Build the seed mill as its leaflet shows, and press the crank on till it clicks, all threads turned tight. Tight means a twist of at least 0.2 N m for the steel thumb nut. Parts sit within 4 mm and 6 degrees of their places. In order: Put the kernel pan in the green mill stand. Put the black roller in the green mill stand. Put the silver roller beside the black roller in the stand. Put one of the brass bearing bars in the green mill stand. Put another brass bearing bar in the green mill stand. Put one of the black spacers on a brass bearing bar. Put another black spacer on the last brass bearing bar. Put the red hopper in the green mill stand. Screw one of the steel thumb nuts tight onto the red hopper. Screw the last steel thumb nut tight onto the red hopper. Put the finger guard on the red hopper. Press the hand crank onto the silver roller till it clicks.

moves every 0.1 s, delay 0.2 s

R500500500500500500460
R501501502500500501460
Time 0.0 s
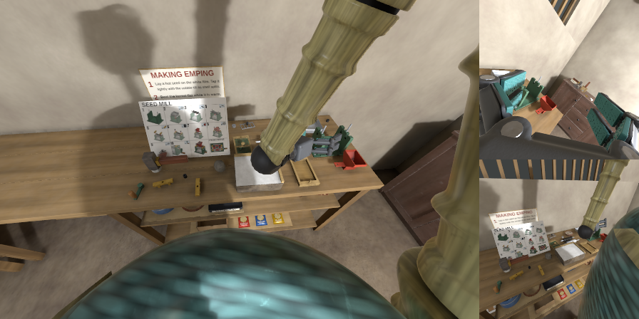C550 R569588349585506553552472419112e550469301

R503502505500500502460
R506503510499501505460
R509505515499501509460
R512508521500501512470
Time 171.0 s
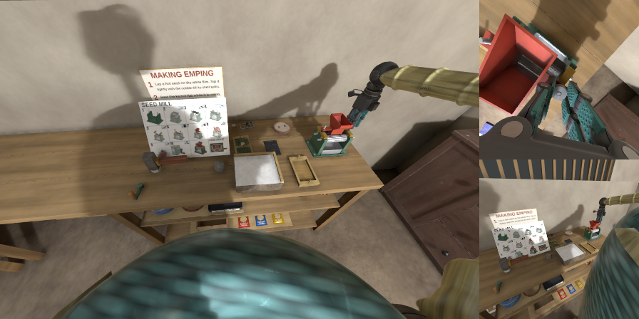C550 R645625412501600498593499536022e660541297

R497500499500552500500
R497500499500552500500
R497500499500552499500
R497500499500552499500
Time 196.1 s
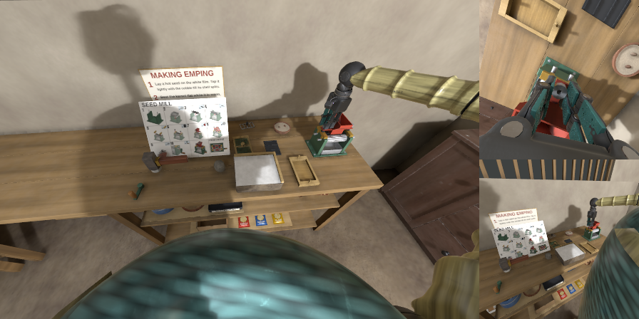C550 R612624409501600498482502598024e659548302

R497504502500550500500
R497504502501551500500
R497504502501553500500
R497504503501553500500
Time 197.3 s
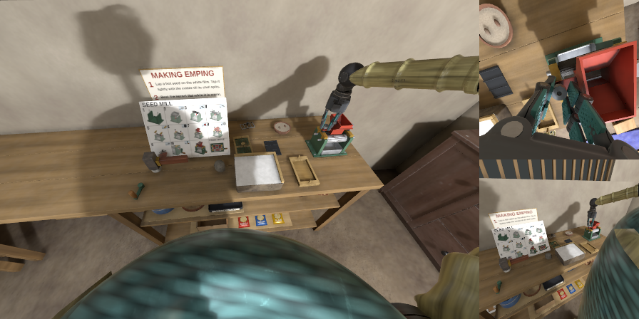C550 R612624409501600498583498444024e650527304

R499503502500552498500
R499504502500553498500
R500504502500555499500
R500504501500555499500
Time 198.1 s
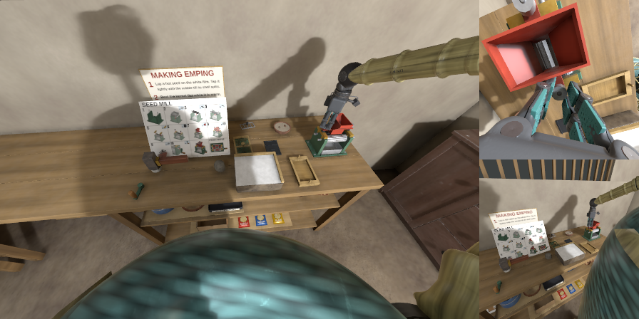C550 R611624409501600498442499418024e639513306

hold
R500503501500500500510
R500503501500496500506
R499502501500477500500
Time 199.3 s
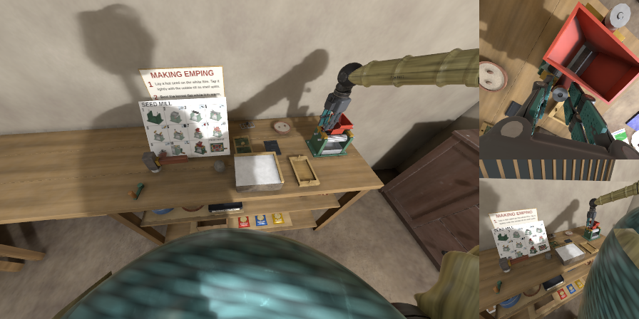C550 R611625409501600498550498413030e646522305

R499500500500448500500
R500500500500448500500
R499500500499448501500
R499499500499448501500
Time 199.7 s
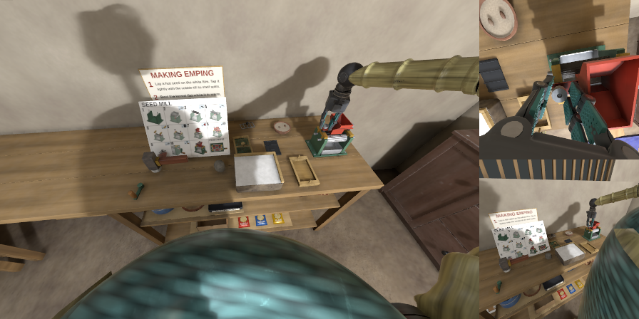C550 R611625409502600498597498474030e650528304

R499500500500448501500
R499500500500448501500
R500500499500448501500
R500500500500448500500
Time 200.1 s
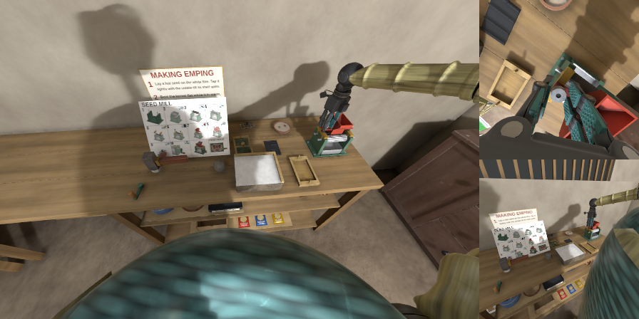C550 R611625409501600498586500551030e653533303

R499499500500448500500
R499499500499447501500e507516499
R500500500499448501500
R500501500500448501500
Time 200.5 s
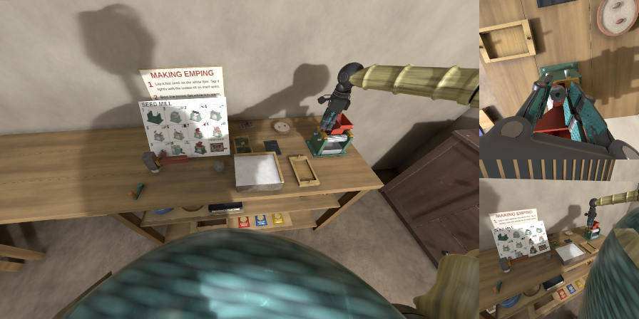C550 R611625409501600498525501597030e655537303

R499499500500448500500
R499499500500448500500
R499499500500448501500
R500500500500448501500
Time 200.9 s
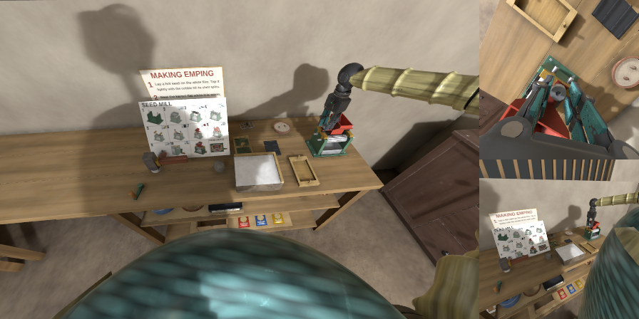C550 R611625409501600498448502586030e657543302

R500500500500449500500
R500500500499451500500
R499500500499467500500
R499500500500487500500
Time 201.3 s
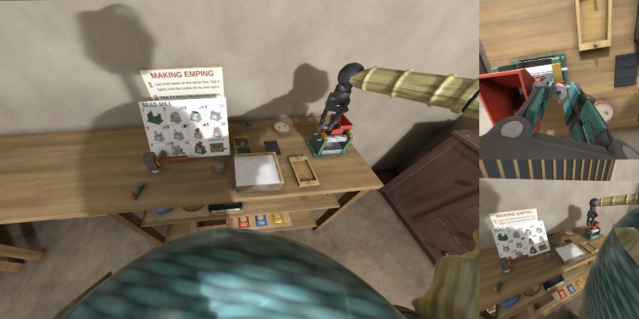C550 R611625409501600498403502524030e658545302

hold
hold
R499499500500500500470
hold
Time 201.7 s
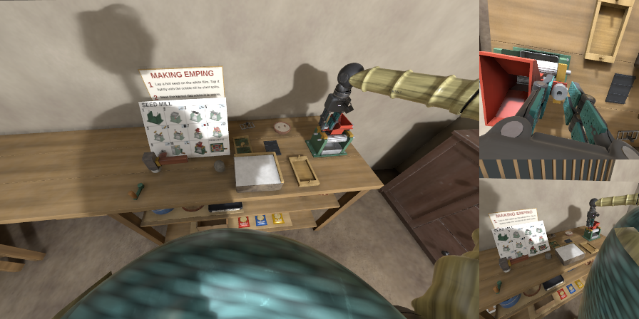C550 R611625409501600498400501504030e658546302

hold
hold
R499499500500502500500
R499499500500517500500
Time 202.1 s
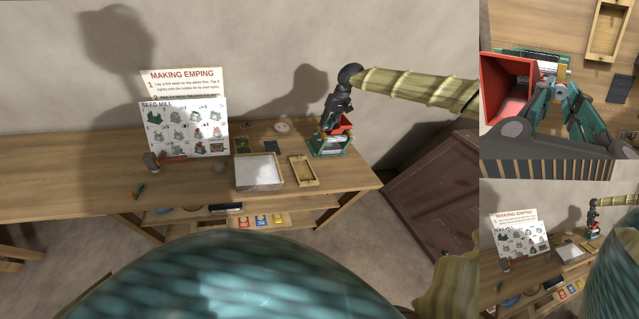C550 R611625409501600498400501504024e658546302

R499500500501537500500e500500500
R498500500501548499500
R498500500500551499500
R498500500500552500500
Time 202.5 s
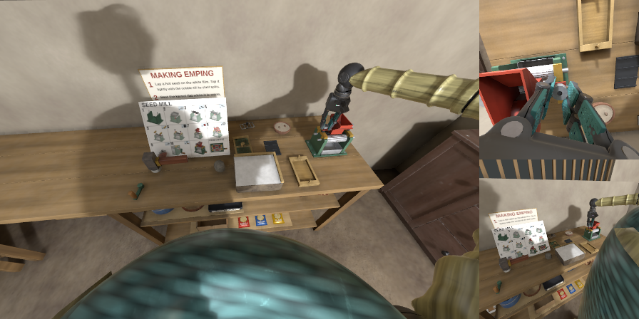C550 R612625409501600498408502540024e658546302

R498500500500553500500
R497500501500552499500
R497500501500552499500e486470504
R497500501500553499500e482462504
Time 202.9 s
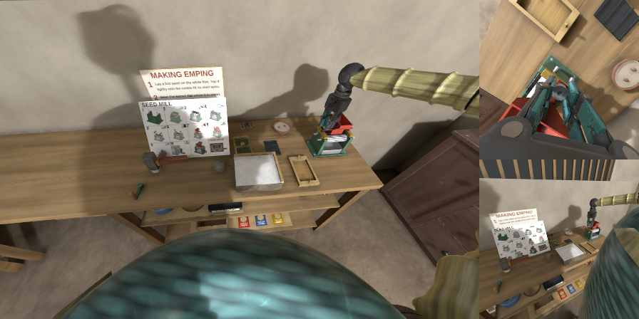C550 R612625409501600498464502593024e657543302

R497500502501553499500
R497500502501552499500
R498500502501552500500
R498501502501553499500
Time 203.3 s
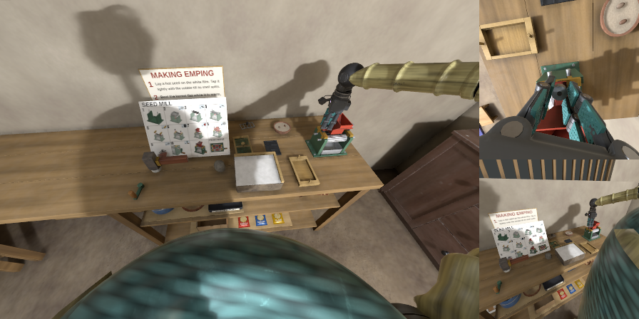C550 R612625409502600498541501591024e652531303

R498501503501553499500
R498501503501553499500
R499501503501553499500e488483503
R499501503501552499500
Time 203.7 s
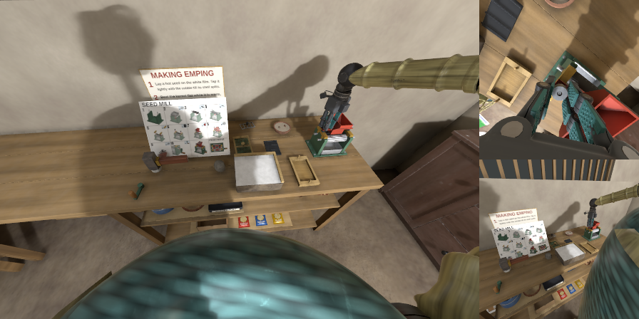C550 R612625409501600497594500535024e649526304

R499501503501552498500
R499501503501552498500
R500501503501550498500
R500501502501548498500
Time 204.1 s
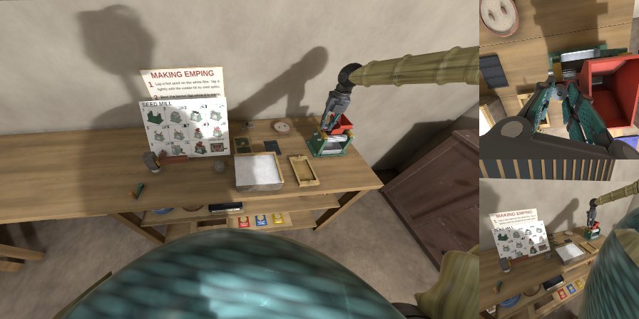C550 R611625409500600497591498458024e644520305

R500501502501549498500e489489503
R500501502500551498500
R500501502500554499500
R500502501500555499500
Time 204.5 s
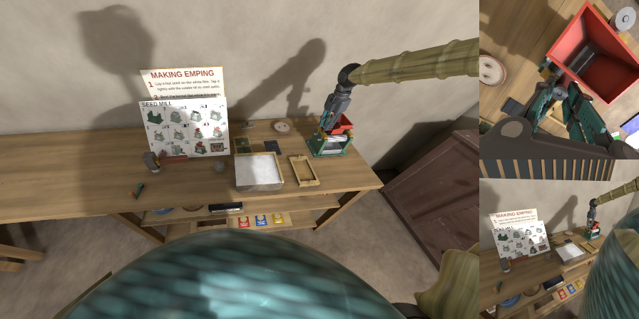C550 R611625409501600498538498408024e640514306

R500502501500555498500
R501502500500555498500
R500502500500545498500
R500502500500523499500
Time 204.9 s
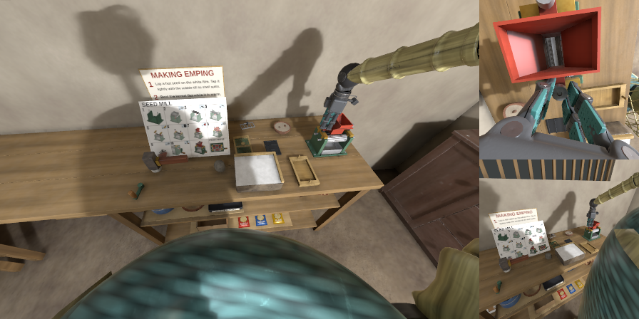C550 R611625409501600498458499409024e632507308

hold
hold
R500501500500500500510
R500501500500496500506
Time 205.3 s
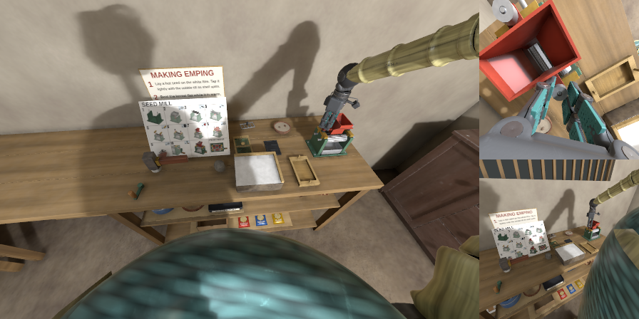C550 R611624409501600498432500426024e626503309

R500500500500476500500
R500499500500455500500
R500499500500447501500
R500500499499445501500
